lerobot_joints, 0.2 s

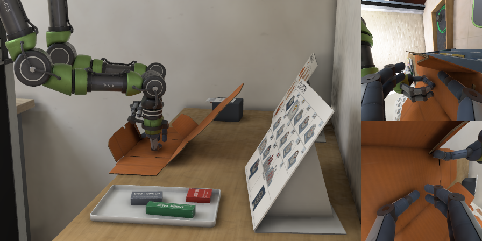R joints -24 10 75 6 -86 -65, 472 73 904, -3 71 -70, 4 70 71, 9, tips 0 -13 145, 12 13 147, -12 13 147. L joints 17 -7 91 30 -90 -119, 391 131 944, -8 -94 -34, 19 32 -93, 65, tips 0 41 145, 12 -41 147, -12 -41 147. Torso joints 795. Base. Camera 904 -1537 1367, -21 95 -23, 98 22 -1
{"right_j1.pos": -24.5, "right_j2.pos": 10.4, "right_j3.pos": 75.0, "right_j4.pos": 6.2, "right_j5.pos": -86.0, "right_j6.pos": -65.5, "right_grip.pos": 7, "right_thumb_x.pos": 0.0, "right_thumb_y.pos": -12.5, "right_thumb_z.pos": 144.7, "right_index_x.pos": 11.5, "right_index_y.pos": 13.4, "right_index_z.pos": 146.9, "right_middle_x.pos": -11.5, "right_middle_y.pos": 13.4, "right_middle_z.pos": 146.9, "left_j1.pos": 16.7, "left_j2.pos": -6.7, "left_j3.pos": 90.5, "left_j4.pos": 30.3, "left_j5.pos": -89.7, "left_j6.pos": -118.9, "left_grip.pos": 52, "left_thumb_x.pos": 0.0, "left_thumb_y.pos": 41.4, "left_thumb_z.pos": 145.3, "left_index_x.pos": 11.5, "left_index_y.pos": -41.1, "left_index_z.pos": 146.6, "left_middle_x.pos": -11.5, "left_middle_y.pos": -40.8, "left_middle_z.pos": 146.6, "t1.pos": 795.4, "forward.pos": 0.0, "left.pos": 0.0, "turn_left.pos": 0.0}

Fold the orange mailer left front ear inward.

{"right_j1.pos": -24.4, "right_j2.pos": 10.6, "right_j3.pos": 73.0, "right_j4.pos": 6.1, "right_j5.pos": -84.9, "right_j6.pos": -65.6, "right_grip.pos": 34, "right_thumb_x.pos": 0.0, "right_thumb_y.pos": -47.2, "right_thumb_z.pos": 149.6, "right_index_x.pos": 11.5, "right_index_y.pos": 13.7, "right_index_z.pos": 146.5, "right_middle_x.pos": -11.5, "right_middle_y.pos": 13.7, "right_middle_z.pos": 146.5, "left_j1.pos": 19.3, "left_j2.pos": -6.4, "left_j3.pos": 92.7, "left_j4.pos": 30.2, "left_j5.pos": -89.4, "left_j6.pos": -119.8, "left_grip.pos": 52, "left_thumb_x.pos": 0.0, "left_thumb_y.pos": 41.4, "left_thumb_z.pos": 146.3, "left_index_x.pos": 11.5, "left_index_y.pos": -40.9, "left_index_z.pos": 146.7, "left_middle_x.pos": -11.5, "left_middle_y.pos": -40.4, "left_middle_z.pos": 146.7, "t1.pos": 794.5, "forward.pos": 0.0, "left.pos": -0.1, "turn_left.pos": 0.0}
